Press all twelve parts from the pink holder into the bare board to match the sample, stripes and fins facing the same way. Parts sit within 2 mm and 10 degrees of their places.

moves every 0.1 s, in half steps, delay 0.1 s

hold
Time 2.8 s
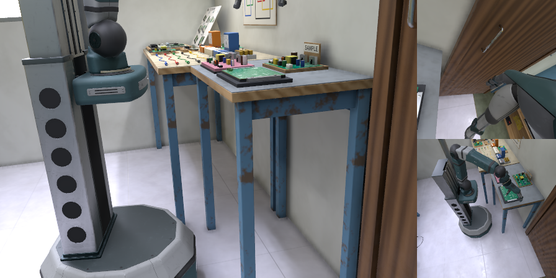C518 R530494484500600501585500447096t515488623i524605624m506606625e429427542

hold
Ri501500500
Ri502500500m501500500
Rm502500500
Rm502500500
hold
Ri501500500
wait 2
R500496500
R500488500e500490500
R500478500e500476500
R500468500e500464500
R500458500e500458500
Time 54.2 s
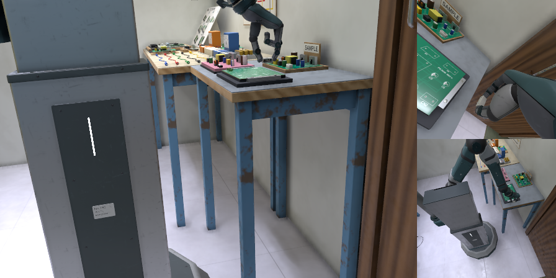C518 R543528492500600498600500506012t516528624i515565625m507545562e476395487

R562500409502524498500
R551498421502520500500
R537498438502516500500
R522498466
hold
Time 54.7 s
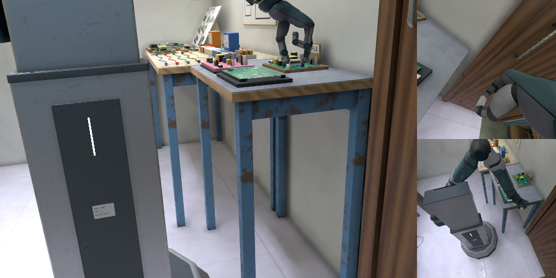C518 R553528478500600500600500492012t516528624i515565625m507545562e480398480

hold
R498500498
hold
hold
B503500500
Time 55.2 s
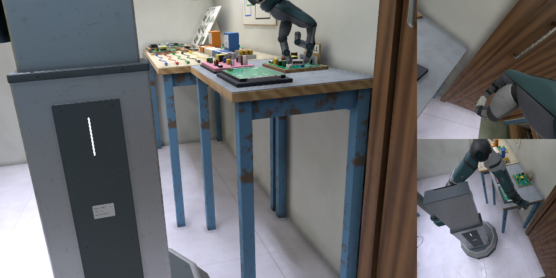C518 R553528477500600500600500493012t516528624i515565625m507545562e480399479

B510500500
B522500500
B534500500
B544500500
B553500500
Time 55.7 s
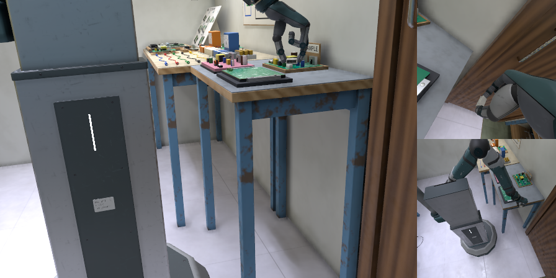C518 R550528490500600500600500493012t516528624i515565625m507545562e477399492

B560500500
B565500500
B568500500
B570500500
B569500499
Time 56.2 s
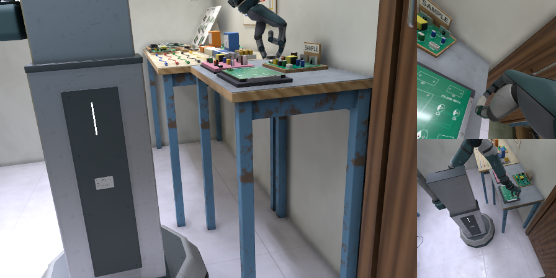C518 R541528522500600500600500493012t516528624i515565625m507545562e469399525

B565500499
B559500500
B551500500
B543500500
B533500500
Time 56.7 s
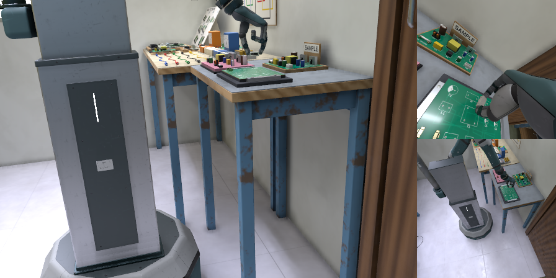C518 R533528553500600500600500492012t516528624i515565625m507545562e461399553

B522500500
hold
hold
hold
hold
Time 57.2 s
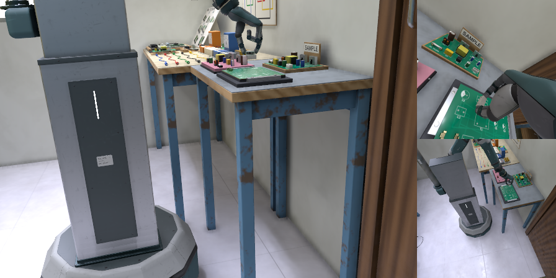C518 R533528556500600500600500492012t516528624i515565625m507545562e460399558

hold
hold
hold
R498508500
R498518500t500515496
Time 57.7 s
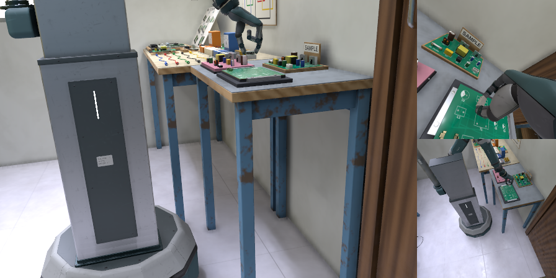C518 R532528556500600500600500492012t516528624i515565625m507545562e460399558

R498532500
R500542500
R500542500
R500534500
R500522500
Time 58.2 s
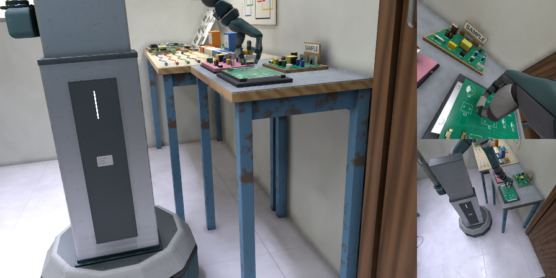C518 R532538556500600500600500492012t514528624i515565625m507545562e466405558

R500514500
R500510500
R500508500
hold
R500502500
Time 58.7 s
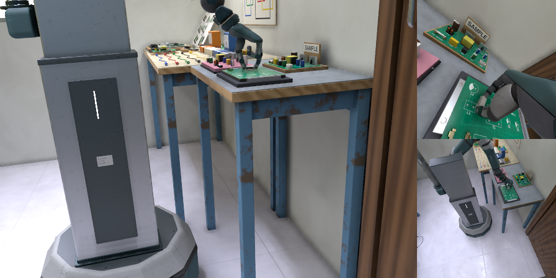C518 R532540556500600500600500492012t514527624i515565625m507545562e468407558

hold
hold
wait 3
Rt501508498i501492498
Rt501500500i500499500
Rt500498500i500502500
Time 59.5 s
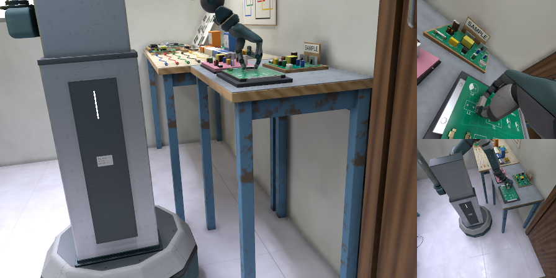C518 R532540556500600500600500492013t515527624i515565625m507545562e468407558

Rt500496500i500504500
Rt500494500i500507500m500499503
Rt500494500i500508500m500499506
Rt500497500i500507500m500500507
Ri500505500m500500506
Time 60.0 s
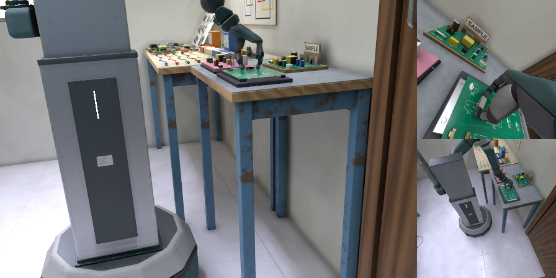C518 R532540556500600500600500492024t515520624i515574625m507544568e468407558

Ri500501500m500500506
Ri500498500m500499505
hold
hold
hold
R500502500
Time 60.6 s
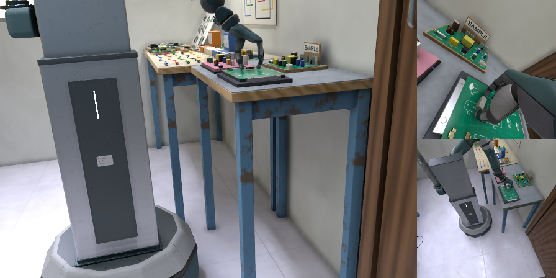C518 R532540556500600500600500492023t515520624i515573625m507543574e468407558

R500504500
R500506500
hold
R498506500t501501500
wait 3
Rt501501500
hold
hold
R498498500
R498490500
R500478498
R500466498
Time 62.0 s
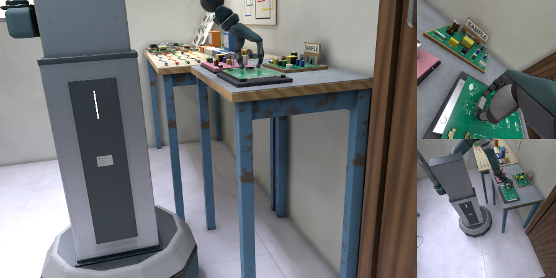C518 R532538556500600500600500492022t515521624i515573625m507543574e467406558

R500460500
R500456500
R500464500
R500472500
hold
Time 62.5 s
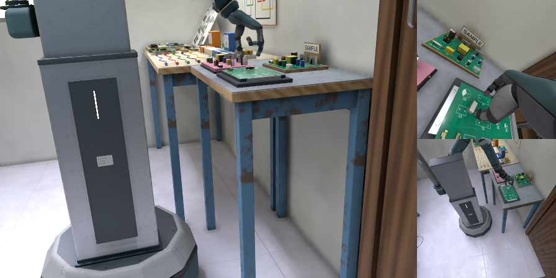C518 R532529556500600500600500492022t515521624i515573625m507543574e461399558

hold
R500500500
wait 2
Rt500496501i500505501m499500504
Rt499486502i501514502m499503521
Rt500475501i504522501m498523542
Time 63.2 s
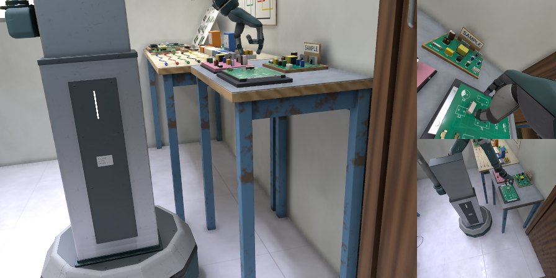C518 R532528556500600500600500492029t515517625i515579627m506543580e460399558

Rt500472498i507526498m500555546
Rt500479497i506520497m500555531
Rt500489497i505511497m502540510
Ri503504499m501520500
hold
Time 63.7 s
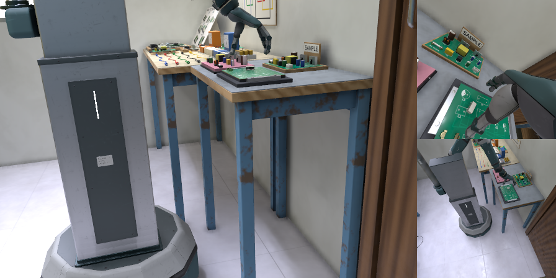C518 R532528556500600500600500492096t515489623i523604625m506601625e460399558

hold
hold
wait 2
R500500502500498502500t500502501i500499501m500499500
R498498510492486507500t500517501i500488501m500488500
R494496517483470513500i500488501
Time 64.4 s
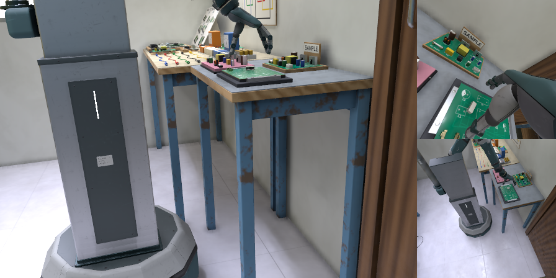C518 R532528557498600498600502496096t515491624i524602625m506604625e460399559

R490492529475452521500i500487500m500488500
R486492536470438528500t500510500i500489500m501488500
R486492540469430530500t500514500i500488500m501488500
R485492542471426531500t500515500i500488500m500488500
R483494541473426529500t500512500i500488500m500488500
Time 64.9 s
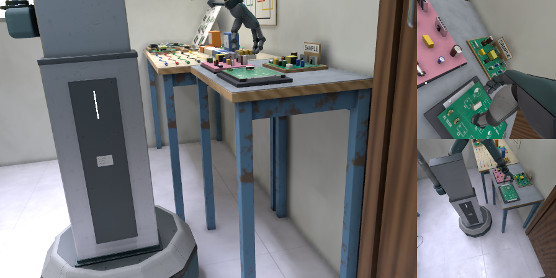C518 R528526565485592464581533550049t515517624i524580625m507582625e460398564

R481494541478424528500t500509500i500488500m500488500
R481496541480424528500t500508500i500488500m500488500
R482496539482422529500t500508500i500493500m500488500
R480498537486422530500t500503499i500498499m500498499
R478498536488422528500t500502500i500496500m500496500
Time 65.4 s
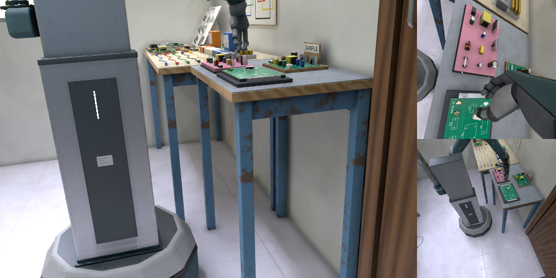C518 R524525573495582443528556578026t515527624i524568625m507567625e462400571

R478500536492422529500t500503499m500498499
R480498535494422529500t501510498i499493499m500493499
R481500533498424530500t500502500i500499500m500499500
R479502530500424531500t501507499i500496499m500496499
R479502530504424531500t500499500i501500500m500500501
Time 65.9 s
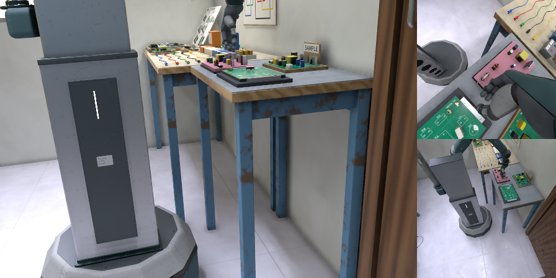C518 R519524582515581443458557570017t515532623i524563625m507564625e464405578

R482502529506424532500t500497501i500501501m500501501
R482502529509426533500i500503501
R482504529511428535500
R484504527513432535500
R484504527517432536500
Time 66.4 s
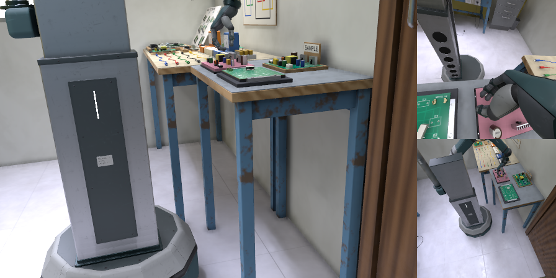C518 R514526590521591463410532529020t515529624i524565626m507565625e468411584

R486504528520434539500
R488506528520438539500
R489506524520450533500
R492506519515462524500
R494502509509480514500
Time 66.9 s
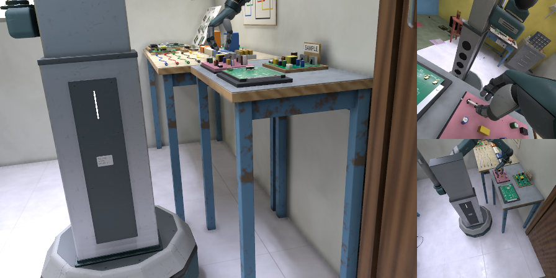C518 R510527598503599488402501481021t515529624i524565626m507565625e471419589

hold
hold
hold
B504500500
B516500500
B532500500
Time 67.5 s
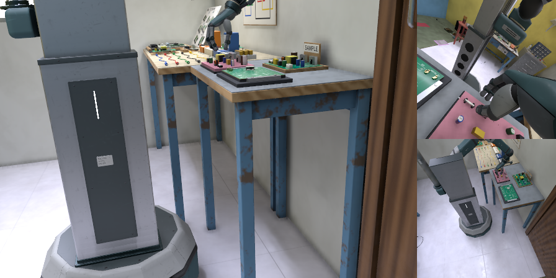C518 R510527599502599488402500480021t515529624i524565626m507565625e471419591

B547500500
B554500500
B554500500
B547500500
B534500500
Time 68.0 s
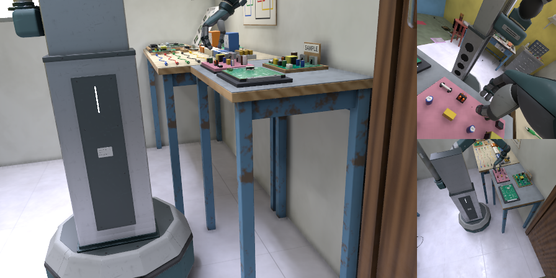C518 R503527625502599488402500480021t515529624i524565626m507565625e465419616

B517500500
hold
hold
hold
hold
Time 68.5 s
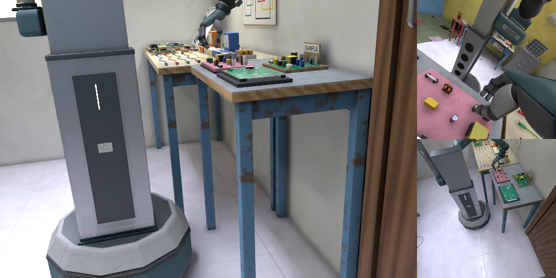C518 R502527629502599488402500480021t515529624i524565626m507565625e464419620

hold
hold
R496514499
R492528500500498500500
R494540501
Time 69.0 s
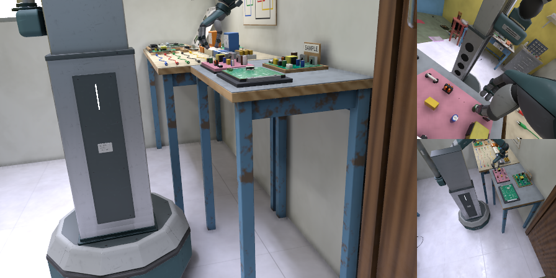C518 R502529629502599488402500480021t515529624i524565626m507565625e464421621

R498542502
R500540500
R500530500
R500520500
R500512500
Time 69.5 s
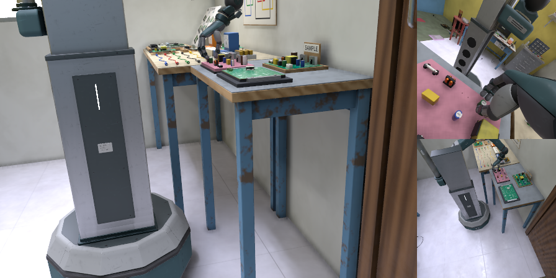C518 R501538629502599488402500480021t515529624i524565626m507565625e467426622

hold
hold
hold
R500502500
hold
hold
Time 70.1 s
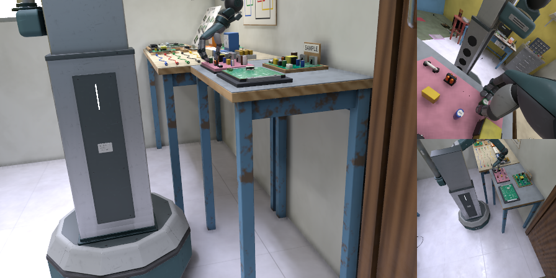C518 R501540629502599488402500480021t515529624i524565626m507565625e467427622

hold
R497500504
R498500508500498500500
R498500508
hold
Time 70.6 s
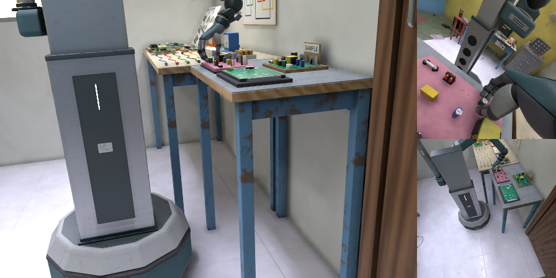C518 R501540630503599488402500479021t515529624i524565626m507565625e467427623

hold
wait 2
Rt500505500i500494500m500495500
hold
Rt500505500i500494500m500494500
Rt500504500i500493500m500494500
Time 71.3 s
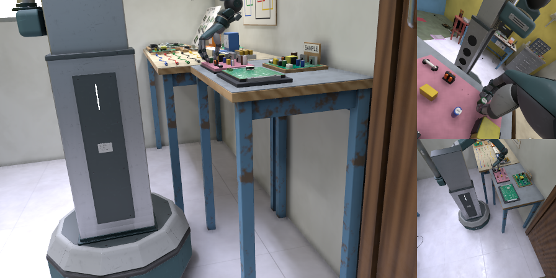C518 R501540630503599488402500479012t516533624i524560626m507560626e467427623

Rt500499500i500497500m500494500
Rt500503499i499497499m500498499
Rt501511496i499495497m499496497
Rt502519493i498492496m499494495
R500498500t501517494m499493496
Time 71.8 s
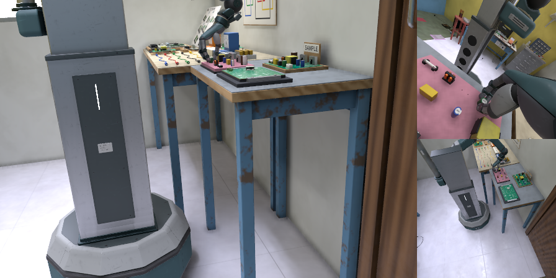C518 R501540630502599488402500479007t515535624i524557625m506558625e467427623

R500494500
R500484500
R500472500t502515495
R500462500
R500454500
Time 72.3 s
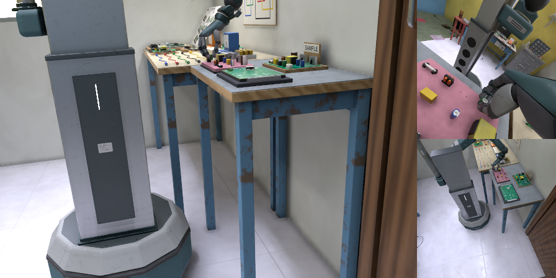C518 R501534630503599488402500479007t515536624i524557625m506558625e465423622

R500456500
R500466500
R500480500
R498492500
hold
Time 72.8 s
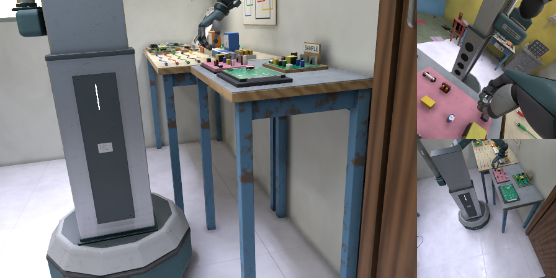C518 R501527630503599488402500479007t515536624i524557625m506558625e463419621

hold
hold
B498500500
B491500500
B480500500
B469500500
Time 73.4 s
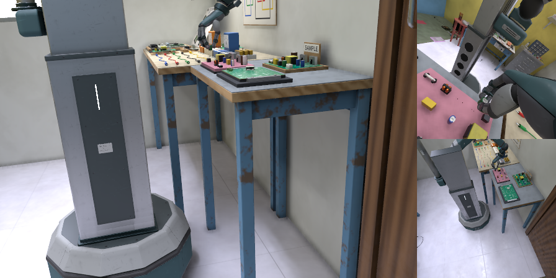C518 R501527627503599488402500479007t515536624i524557625m506558625e464419618

B460500500
B452500500
B444500500
B438500500
B434500500
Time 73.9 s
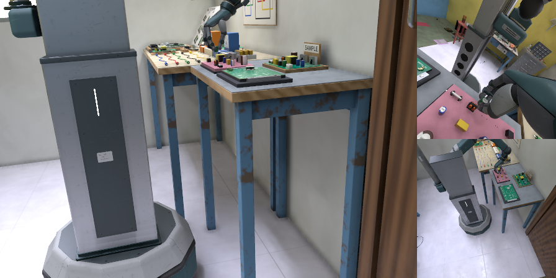C518 R508527601503599488402500479007t515536624i524557625m506558625e470419592

B431500500
B429500499
B428500499
B431500500
B434500500
